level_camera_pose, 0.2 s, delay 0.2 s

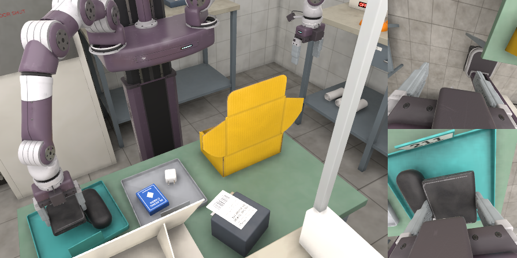R -408 696 550, -1 100 -2, -85 -2 -52, 87. L 389 528 1097, 0 100 0, -89 0 -46, 94. Base. Camera 1579, -4 61 79, 100 7 0
R398674388499600498415498448087 L597632524500600500411500454094 B500500500

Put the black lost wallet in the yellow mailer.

R419664399500600499414499448077
